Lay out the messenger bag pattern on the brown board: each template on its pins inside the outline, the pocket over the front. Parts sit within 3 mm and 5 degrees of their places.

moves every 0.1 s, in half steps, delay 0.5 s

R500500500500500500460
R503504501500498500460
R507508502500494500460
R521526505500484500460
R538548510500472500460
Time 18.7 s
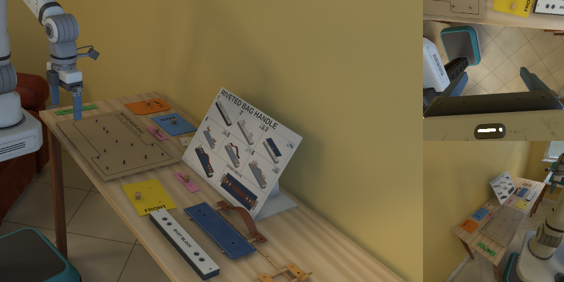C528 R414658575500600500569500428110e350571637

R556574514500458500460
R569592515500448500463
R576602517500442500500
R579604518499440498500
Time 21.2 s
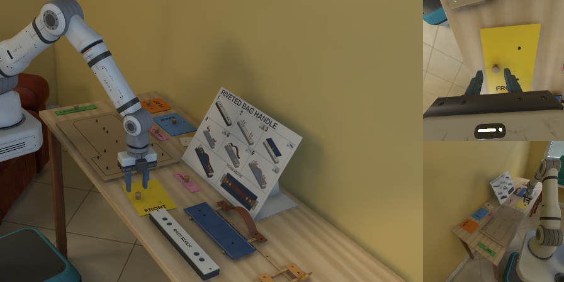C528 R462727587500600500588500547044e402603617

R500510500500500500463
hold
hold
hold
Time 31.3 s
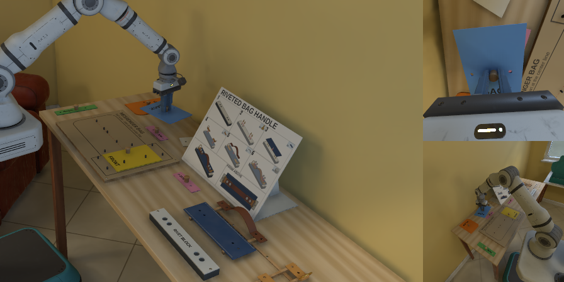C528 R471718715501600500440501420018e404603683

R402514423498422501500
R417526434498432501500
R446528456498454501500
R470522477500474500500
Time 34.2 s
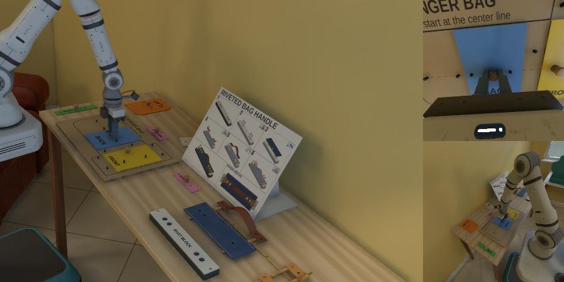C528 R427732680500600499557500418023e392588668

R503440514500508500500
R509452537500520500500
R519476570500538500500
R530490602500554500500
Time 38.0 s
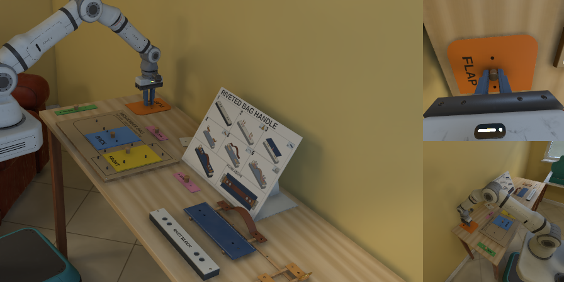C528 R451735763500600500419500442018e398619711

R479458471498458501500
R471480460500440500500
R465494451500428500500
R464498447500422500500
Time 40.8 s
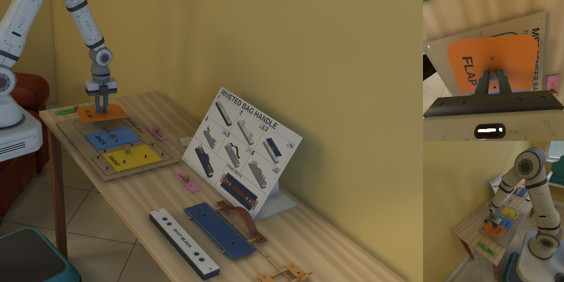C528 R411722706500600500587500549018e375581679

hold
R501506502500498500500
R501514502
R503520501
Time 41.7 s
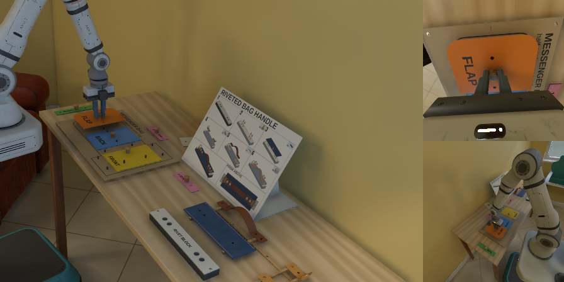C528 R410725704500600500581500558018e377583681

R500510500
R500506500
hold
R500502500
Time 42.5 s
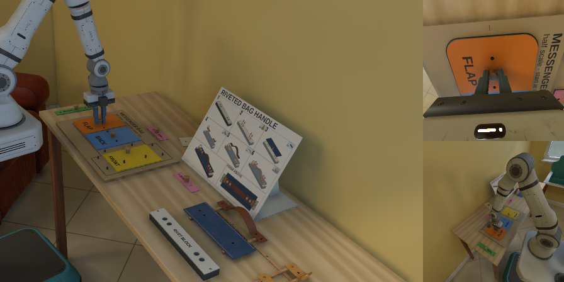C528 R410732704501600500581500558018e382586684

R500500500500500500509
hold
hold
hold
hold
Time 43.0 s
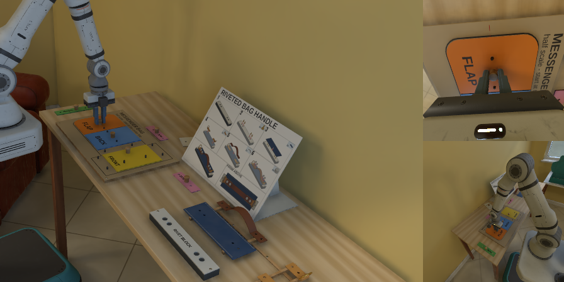C528 R410732704501600500581500558018e382586684

R500494500
R500484500
R498466501498500501517
R498444501
R488440513500500500500
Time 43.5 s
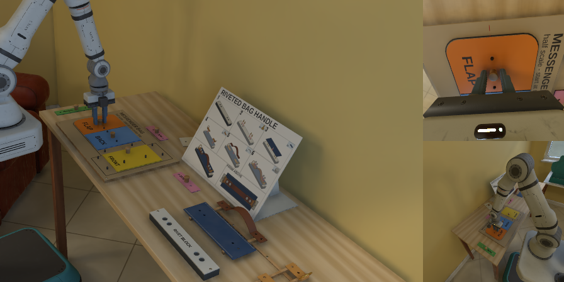C528 R410732704501600499581500558027e382587684

R471454532
R446478558
R425492582
R410500598501500502500
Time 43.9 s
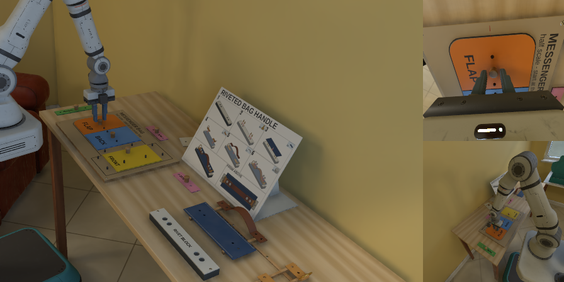C528 R410728704500600499581500558027e379585683

R403502607
R407516603
R420532590503502501500
R440542564
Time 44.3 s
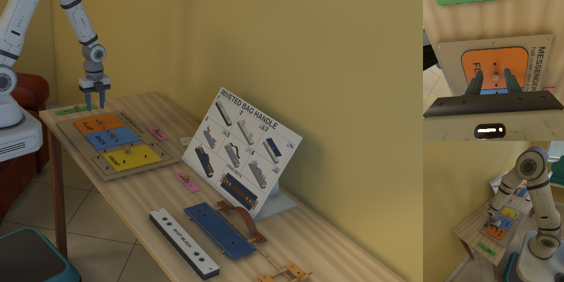C528 R403720712501600499581500558044e370580681

R467536537
R486522515
hold
hold
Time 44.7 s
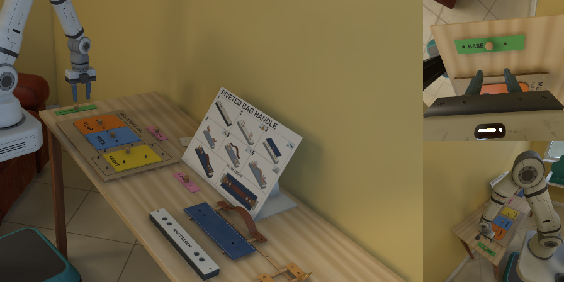C528 R384721732501600499581500558044e361581692

R500500500
hold
R500502500
R500506500
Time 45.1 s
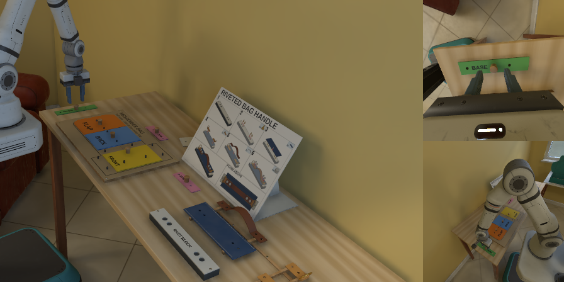C528 R378727739500600500582500557044e360585701

R500512500
R500526500
R500536500500500500460
R500534500500500500460
R501522502500500500460
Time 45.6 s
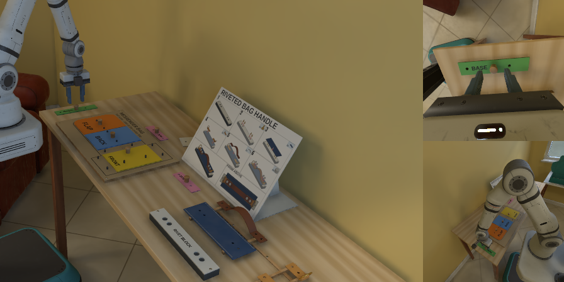C528 R378728739500600500582500558044e360585701

R500510500500500500467
hold
hold
hold
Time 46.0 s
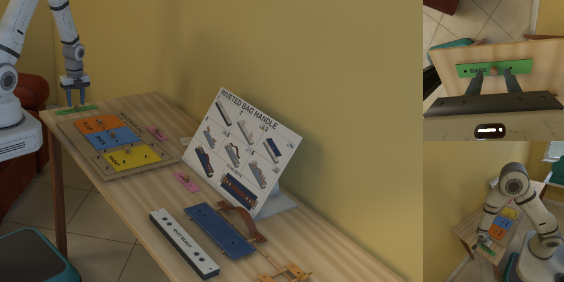C528 R378732739500600500582500558042e362588705

hold
hold
R500492500
R500482500502500499500
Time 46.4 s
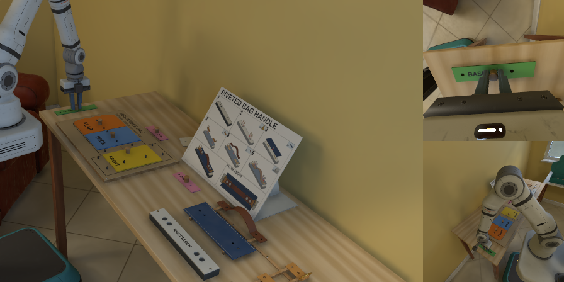C528 R378735739500600500582500558017e363590707

R499456498
R501434496
R510426486
R523436470
R546460443
R564482418
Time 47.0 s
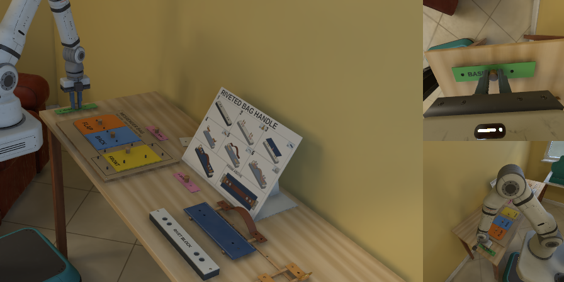C528 R378733739500600500582500558017e362589706

R579496399
R585498393
R586500390
R588500390497498499500
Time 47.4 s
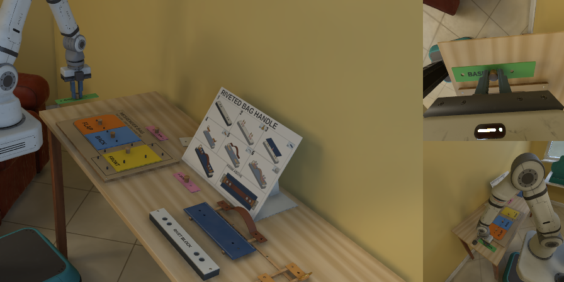C528 R381720735500600501582499558017e358581695

R588500390
R588500390
R588500390
R588500390
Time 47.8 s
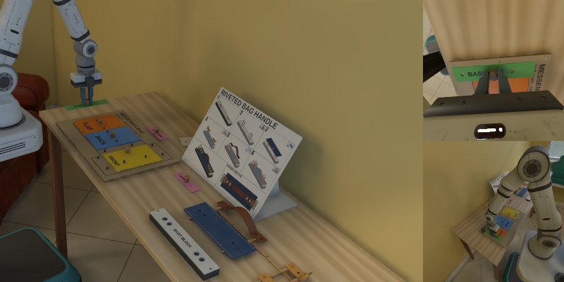C528 R397718716499600501582500558017e364578683

R588502390
R587506392
R578518404
R565530419
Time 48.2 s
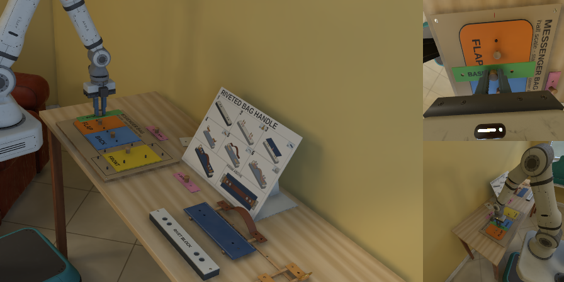C528 R414718694499600501581500558017e372578673

R542530447
R525520470
R510508488
hold
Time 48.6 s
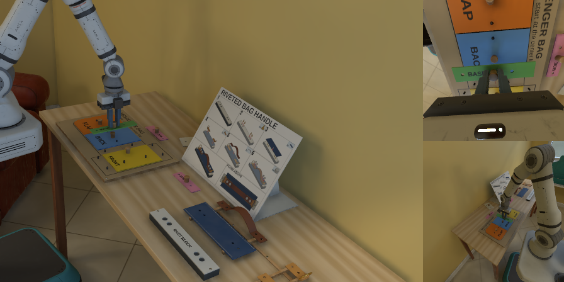C528 R431719673500600501581500558017e381581663

hold
hold
R500508500
R499516498
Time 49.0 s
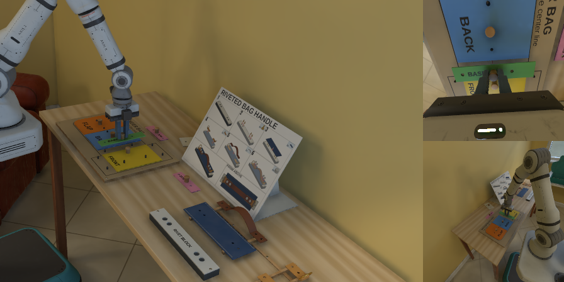C528 R439724663500600500581500558017e390585657

R497524499
R497524499500502500500
R498522501
R500518500
R500514500
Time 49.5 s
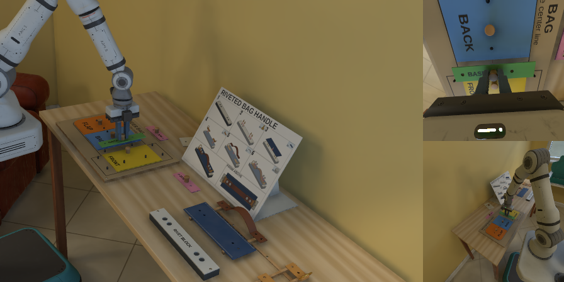C528 R439725663500600500581500558017e391586657

R500512500
R500510500
R500508500
hold
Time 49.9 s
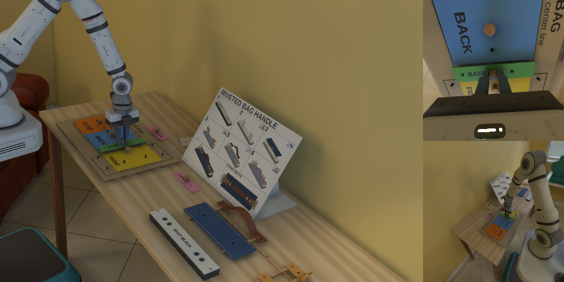C528 R439729663500600500582500558017e394588657

R500502500
hold
hold
R500502500500500500510
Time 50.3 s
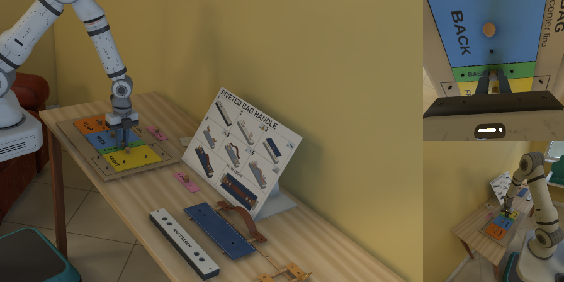C528 R439732663500600500582500558017e396590658

hold
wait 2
R500494500
R500484500
R500466500500500500517
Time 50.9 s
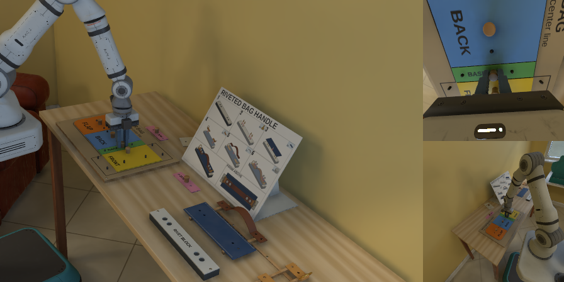C528 R439732663500600500582500558018e397590658

R501446502
R509440514
R522454532
R544474558
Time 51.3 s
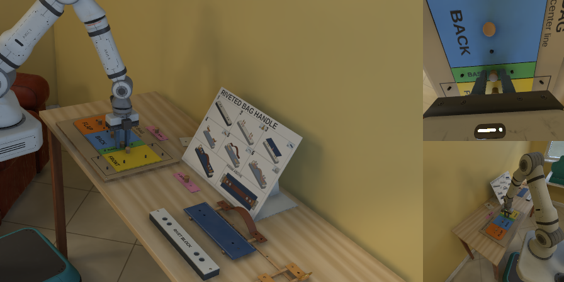C528 R439732663500600500582500558027e397590658

R563490588
R577498608
R582504617
R580514611
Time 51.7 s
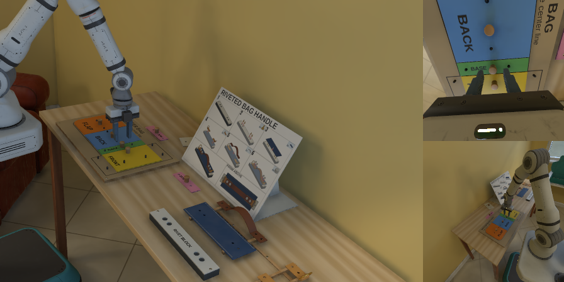C528 R439723663500600500582500558044e390585657

R572530600
R555536576
R534532547
R516520520501502497500
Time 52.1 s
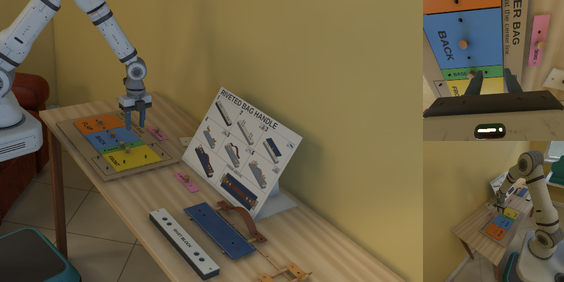C528 R450720679500600500582500558044e393589665

hold
hold
hold
hold
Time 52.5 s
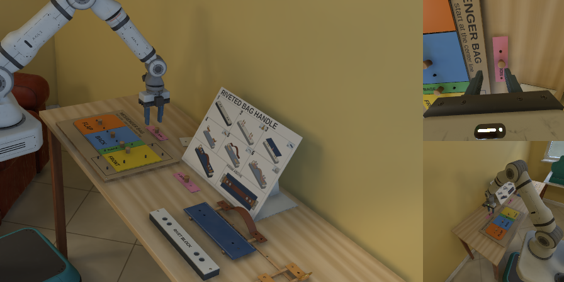C528 R465725699499600499582501558044e403600676

R500500500
R500502500
R502508499501500502500
R503518497
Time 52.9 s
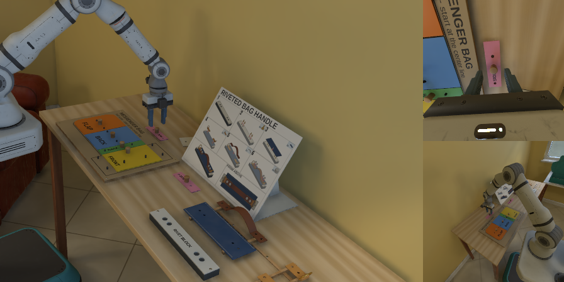C528 R466727702500600500582500557044e405602678

R501532497
R500534500500500500460
R498526501500500500460
R500514500500500500460
R499506498500500500465
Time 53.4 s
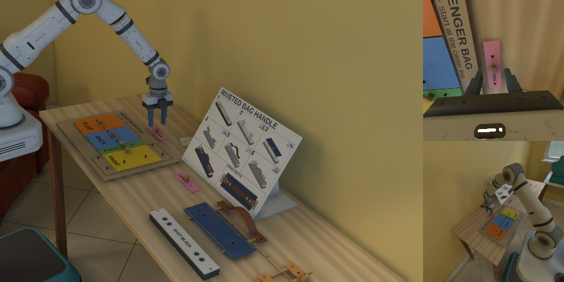C528 R467728702500600500582500557044e405603678

hold
hold
hold
R500492500
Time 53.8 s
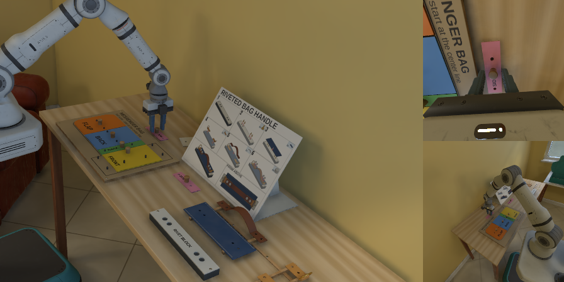C528 R467734702500600500582500557031e408606678

R500480500
R500456500
R500436500
R501430496500510500500
R500438489500522500500
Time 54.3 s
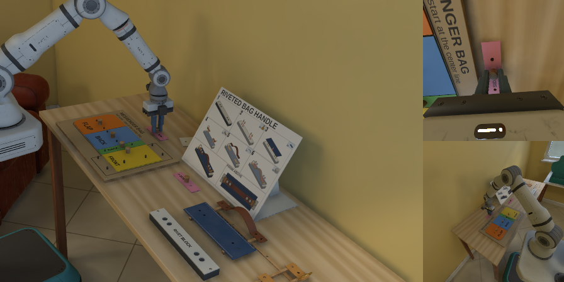C528 R467734701500600500582500557017e409607679

R501462480500542500500
R503482473500560500500
R503496467500574500500
R506498464500580500500
